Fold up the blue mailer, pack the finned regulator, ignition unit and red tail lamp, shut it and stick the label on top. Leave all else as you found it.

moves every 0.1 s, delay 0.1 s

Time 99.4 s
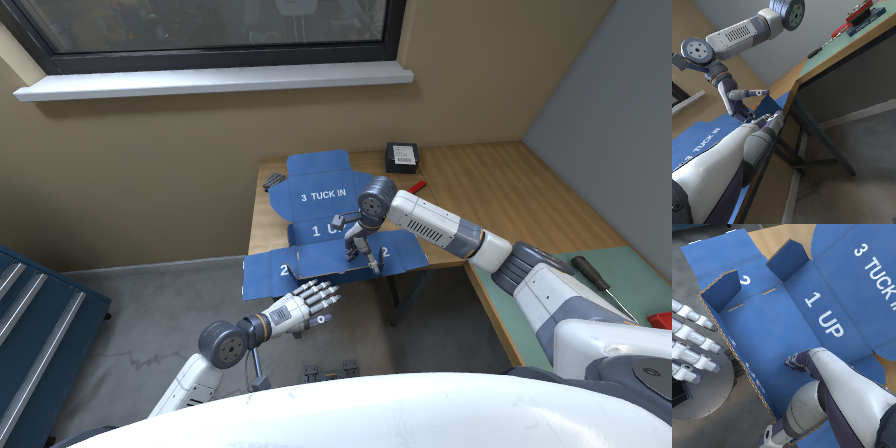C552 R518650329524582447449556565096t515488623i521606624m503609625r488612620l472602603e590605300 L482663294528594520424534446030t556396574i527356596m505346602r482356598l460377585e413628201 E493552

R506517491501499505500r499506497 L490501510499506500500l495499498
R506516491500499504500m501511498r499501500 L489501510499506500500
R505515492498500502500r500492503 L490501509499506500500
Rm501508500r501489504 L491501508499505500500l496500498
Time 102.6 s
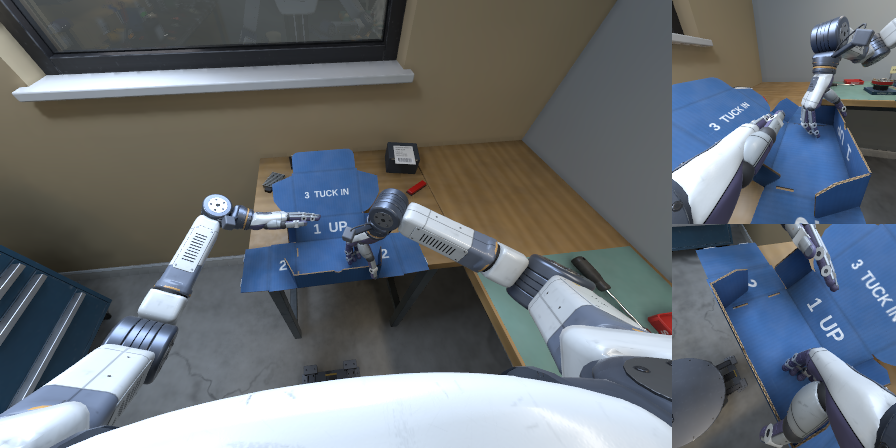C552 R518654328515588455443545569083t516497624i521595626m505595624r488593622l472595607e597607293 L469649343551577462423521440030t556396574i527356596m505346602r482356598l460378585e412621269 E493552

L500512491507502500500
Rt499502501 L499512490516503500500
L499513488518504500500
L500514490518505500500
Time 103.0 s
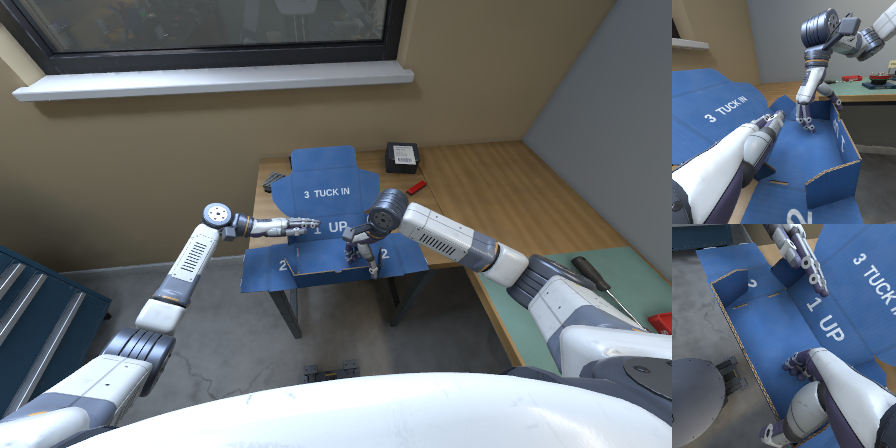C552 R518654328515588455443545569085t516496624i521596626m505595624r488593622l472595607e597607293 L469652340550581470422528444030t556396574i527356596m505346602r482356598l460377584e411623265 E493552

L499515492517505500500
L499515492516506500500l501501502
L498515490516507500500
L499515484511508500500
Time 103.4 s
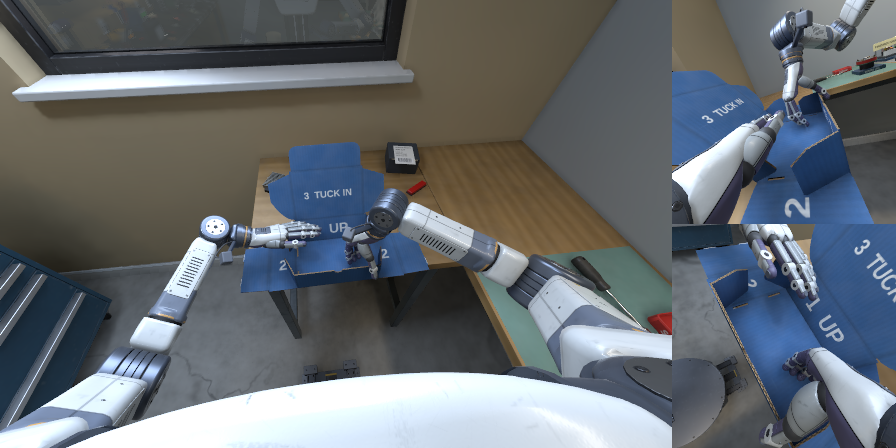C552 R518654328515588455443545569086t516495624i521596626m505595624r488593622l472595607e597607293 L468656337549586488418540459030t556396574i527356596m505346602r482356598l460375583e410626258 E493552

L500516476506509499500l500502502
L500514479501507499500l499502502
L500510488l499503503
L500506498l499503504
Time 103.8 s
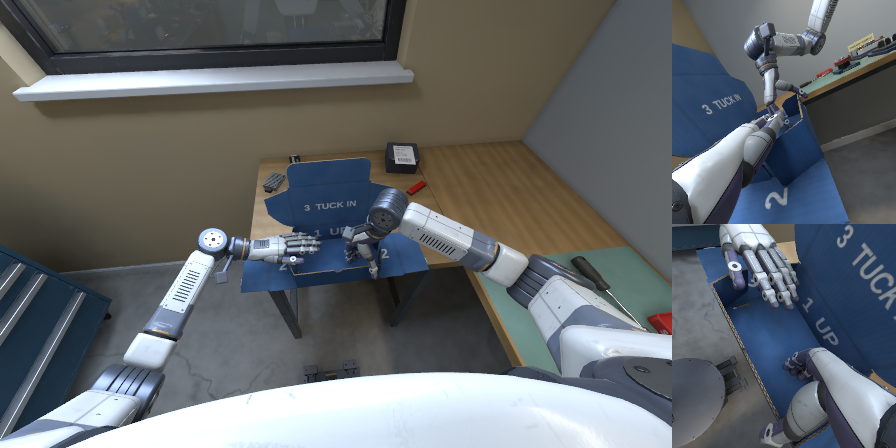C552 R518654328515588455443545569086t516495624i521597626m505596624r488594622l472595607e597607294 L468660330549587493416545471030t556396574i527356596m505346602r482356598l461376583e409628251 E493552

Ll499503504
Ll499503504
hold
Ll498502502
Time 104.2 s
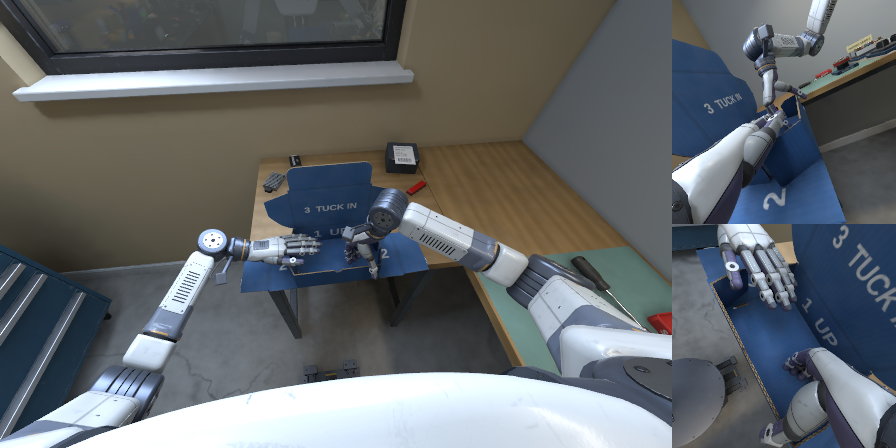C552 R518654328515588455443545569086t516496624i521597626m505596624r488594622l472595607e597607294 L468660329549587493416545472030t556396574i527356596m505346602r482356598l461377585e409628251 E493552

Ll498502502
hold
L506510503500501501500
L514513505503501501500
L519515506504501501500
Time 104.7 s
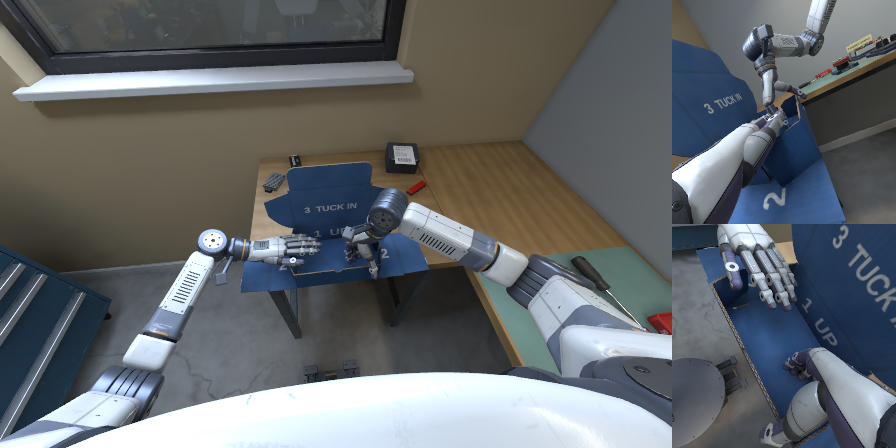C552 R518654328515588455443545569086t516496624i521597626m505596624r488594622l472595607e597607294 L469660330549587494415546472030t556396574i527356596m505346602r482356598l460377585e410629251 E493552

L518514507504500502500
R503504497 L513512505
R503497497 Lt499500500
R503484496 L504512500t499500501l500502501
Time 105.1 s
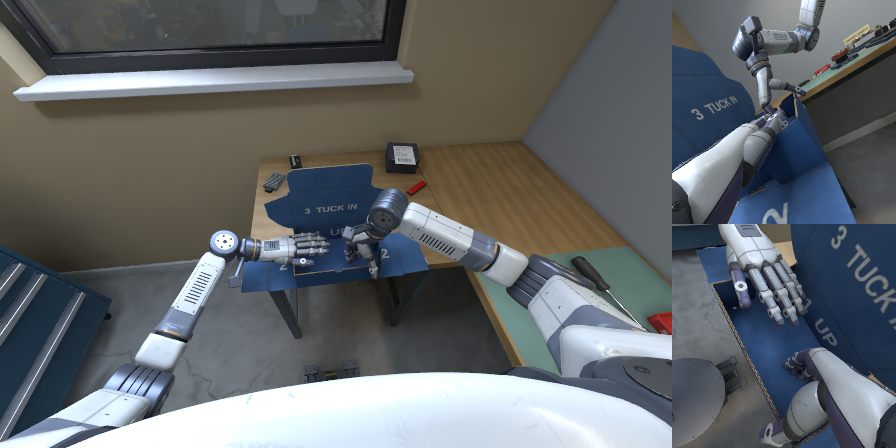C552 R518653328516588455444545569086t516496624i521597625m504597624r487594622l472595607e597607294 L475661332548588500415547477030t556396574i527356596m505346602r482356598l459378586e413630252 E493552

R504471496497499499500t499498499m500499500r500504500l500503499 Ll500501501
R510464499503496500500t500498500i500499500 L503512499499500501500l501501500
R517468501509492502500t500498500 Lt497499501
R522472504513489503500
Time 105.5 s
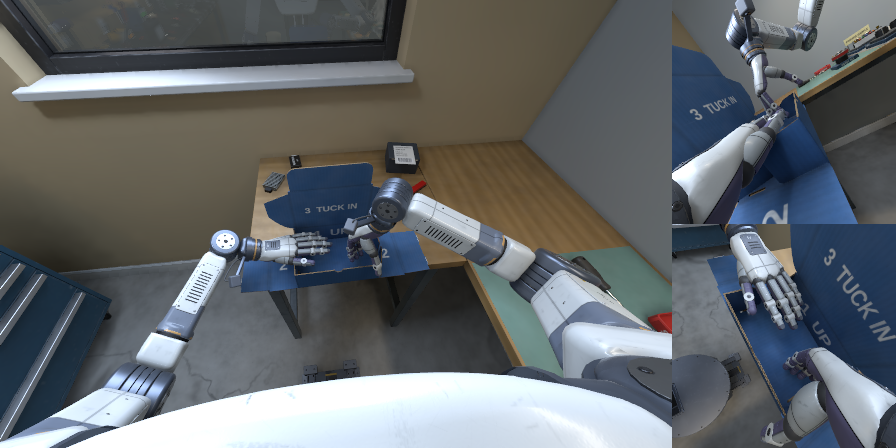C552 R520644325518587455443546567086t515497624i521598625m504598625r487597622l472597606e599604295 L475661332548588500415547477030t558397574i527356596m505346602r482356598l459379586e413630251 E493552

R525475504514488503500 Lt496499502l501501501
R527477504515487504500 Lt496500502
R529482503514487505500 Lt497500502l501500501
R537494500512487508500 Lt495499502
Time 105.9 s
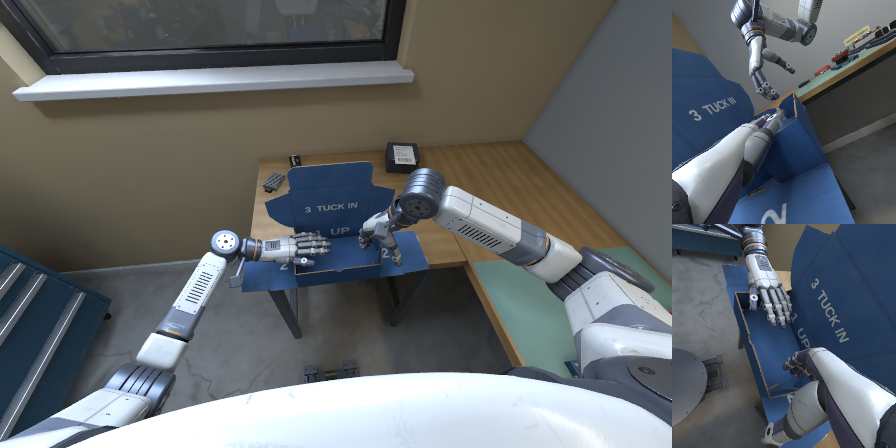C552 R529633327519595476430530565086t515496625i521597625m504598625r487598622l473597606e611597290 L475661332548588500415547476030t558397574i527356596m505346602r482356598l460379587e413630251 E493552

R546507497509487511500
R551514495508487512500 Lt497500501
R551516496508487513500 Lt498500501l499500500
R547522497507488513500 Lt498500501
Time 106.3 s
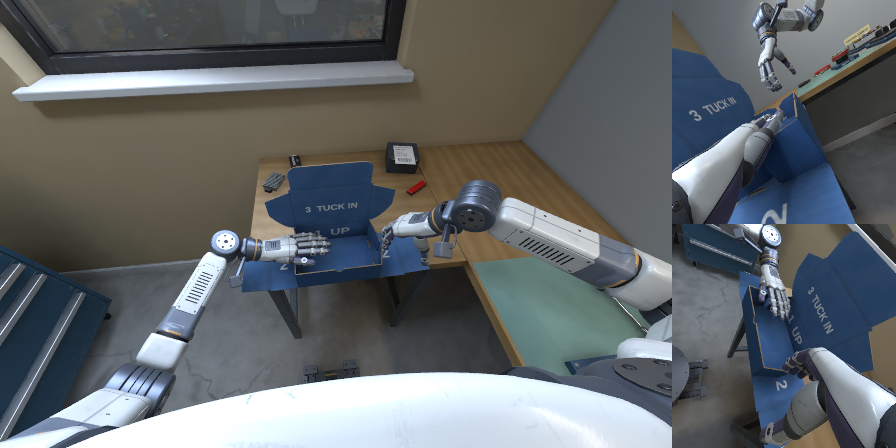C552 R545633326509599493416511554086t515496625i521597625m504598625r487598622l473597606e629583272 L475661332548588500415547476030t555396575i527356596m505346602r482356598l461379587e413630251 E493552

R542529499507489513500 Ll499499500
R536539500506490512500
R531546502506491511500 Lt500500501l499500500
R521536503504494508500 Ll499500500
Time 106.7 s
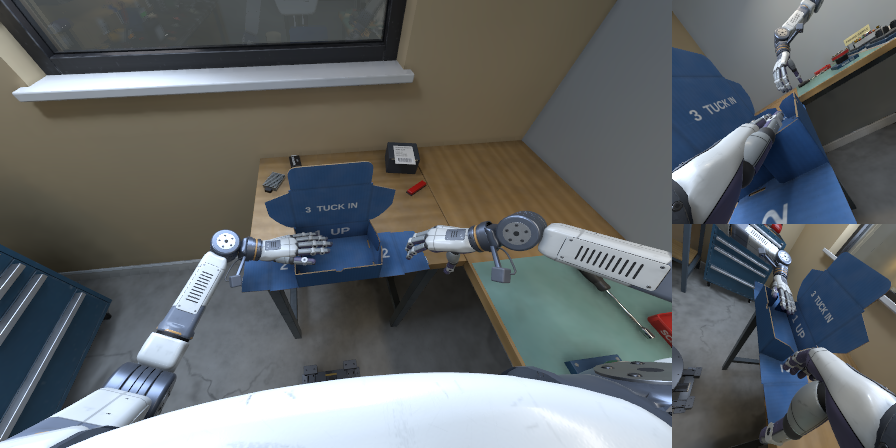C552 R562644325492600503409491540086t515496625i521597625m504598625r487598622l473597606e638568259 L475661332548588500415547477029t553396575i527356596m505346602r482356598l460376585e413630252 E493552

R510518502 Lt500500501
R501504502501498501500 Ll500500499
Lt500501501l501501501
Lt499500501
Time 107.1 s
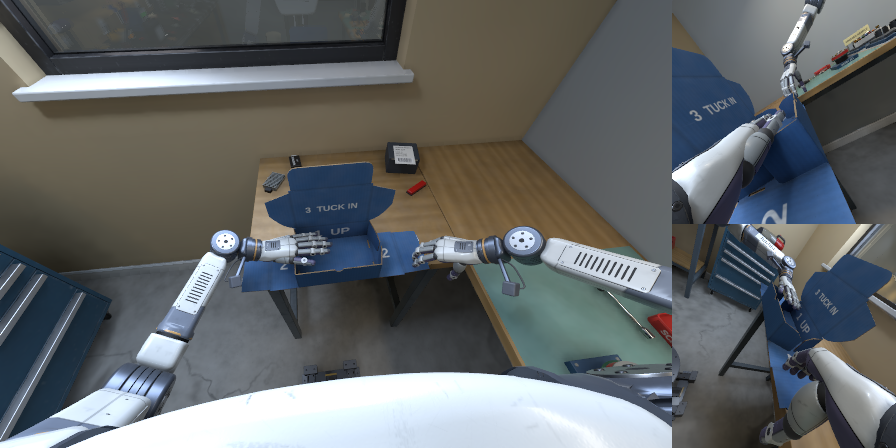C552 R567653326484599506408483534086t515496625i521597625m504598625r487598622l473597606e637571258 L475661332548588501415547477030t556396575i527356596m505346602r482356598l459376584e413630251 E493552

Lt500500501l500501500
Rt501501500i500502500 Ll499500499
Rt523509501i501510497m500505500r500501500 Ll499499498
Rt549539493i503524490m500521499r499511498l498504498
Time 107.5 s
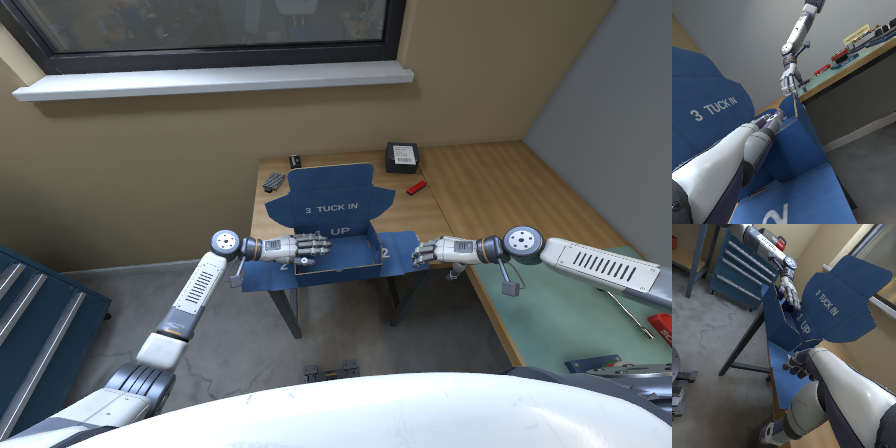C552 R567653326484599506407483534086t515496625i521597625m504598625r487598622l473597606e637571258 L475661332548588501415547477030t555396575i527356596m505346602r482356598l461379587e413630251 E493552

Rt554566475i504533482m501540489r497529490l495510494 Ll499499497
Rt528581457i504530481m501544480r496536484l490522484 Ll499499497
Rt494569458i503517487m501531480r497526485l490521482 Ll499498496
Rt482542472i501507493m500513489 Lt501501500l498498495
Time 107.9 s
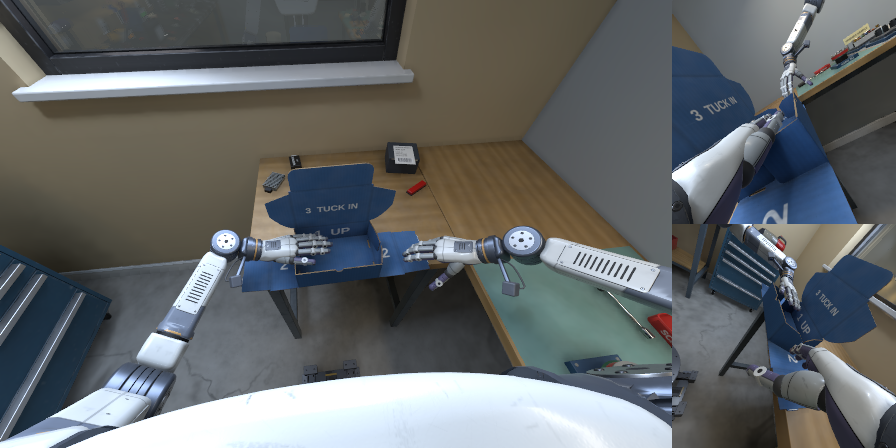C552 R567653325484599506407483534060t577561601i525632608m504639615r485627612l468608600e637571258 L475661332548588501415547477030t555396575i527356596m505346602r482356598l461378587e413630251 E493552

Rt487516489i500503496m500505495r499508492l497505495 Ll498497494
Rt490505499i500505494r499507493l498503496 Ll498497494
Rt494502501l499503496 Ll498497493
Rm500501498 Lt503501501l498497494
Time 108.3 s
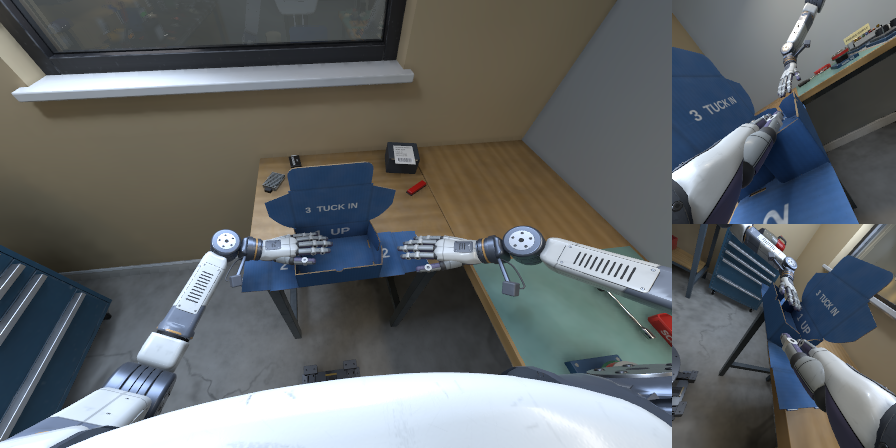C552 R567653325484599506407483534030t559602574i526641600m504654602r483643600l461621588e637571258 L475661332548588501415547477029t553396574i527356596m505346602r482356598l460376584e413630251 E493552

Rt499501499 Ll499497494
R500501501 Ll499498494
R506509492502504499500m500501498 L501512498l499498494
R513520480506510499500m500502497 L501512497t500501501l499498494
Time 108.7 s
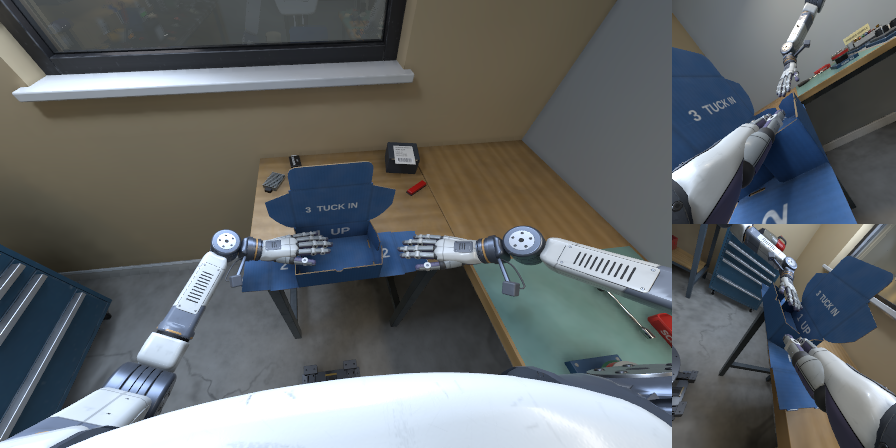C552 R567653325484599506407483534029t556604574i526643597m504652604r482645598l460622586e637571258 L475661332548588500415546477030t557396574i527356596m505346602r482356598l459373580e413630252 E493552

R516524476506512498500 L501512496l500498495
R512518482505509498500m500503497 Lt499501502l500499496
R508511489504506499500 L501512496l500499497
R506510490503505499500m500503496 Ll500500497
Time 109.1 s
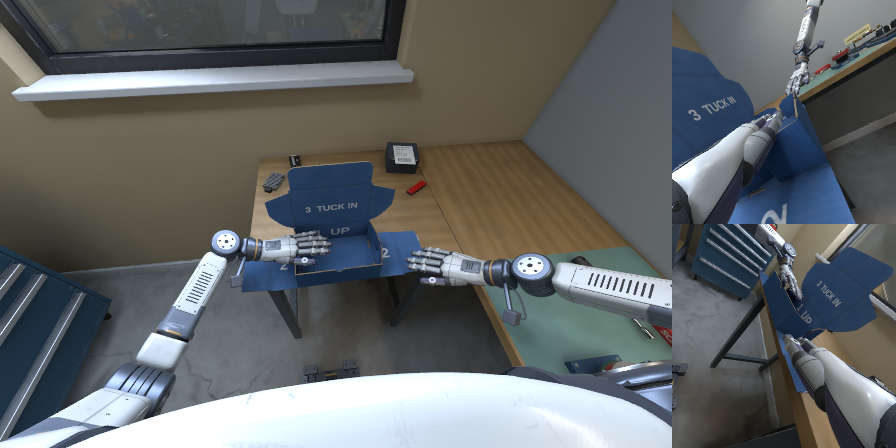C552 R572660318487598515412482544029t556604574i526643597m504652605r482645598l460623586e639564254 L475661332548588500415546476029t554395574i527356596m505346602r482356598l459372577e413630251 E493552

R506510491503505498500m500502497 L501512495
R505510491503504499500m500500499
R507512488503505499500m500499501 Lt503501501l500502502
R511516484504507498500 Ll500503504
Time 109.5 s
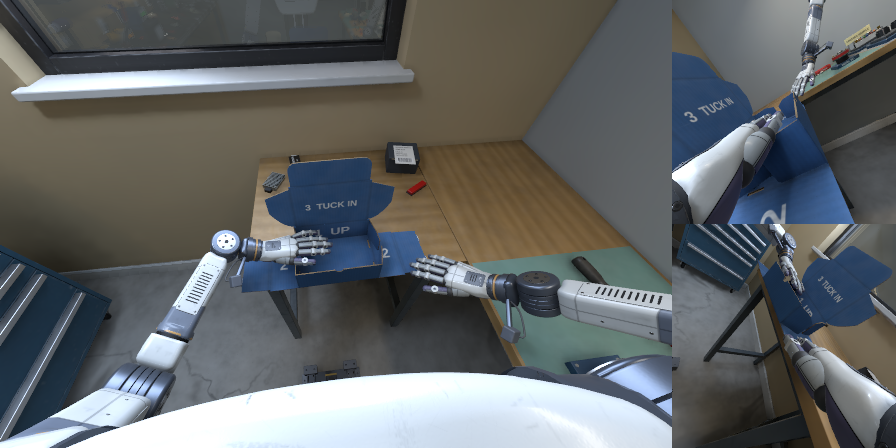C552 R574664314490597520415481549030t556604574i526643597m504654601r482645598l460623586e639564251 L475662331548588499415546476029t553395575i527356596m505346602r482356598l459372574e413630251 E493552

R513518480505509498500 Lt503502501l501503505
R513521482507510497500 Lt503502501l501502504
R509527491509508494500 Lt503502501l501502504
R503529502510504493500
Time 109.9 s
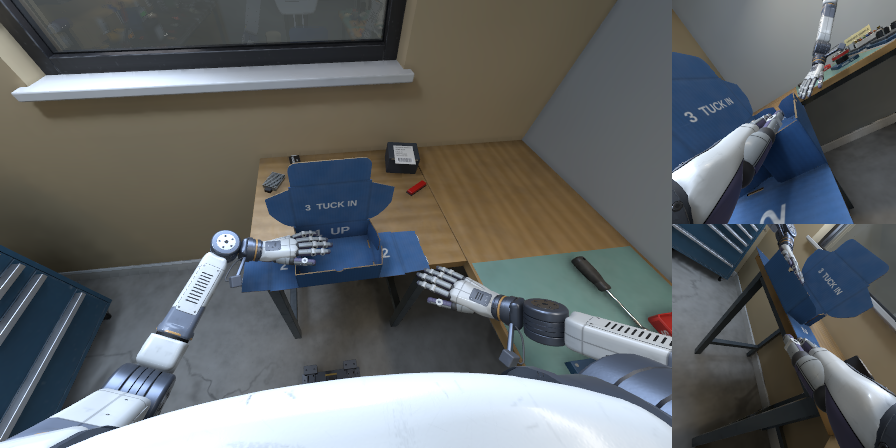C552 R579670307495596528421479557029t556604574i526643597m504653602r482645598l460623586e638573234 L475661331548588499415546476029t555396574i527356596m505346602r482356598l459374579e413630251 E493552

R497519514506501495500 Ll500502503
R496505518 Lt504502502l500501503
R499488514 Ll500501503
R500478505e509478509 L501512496
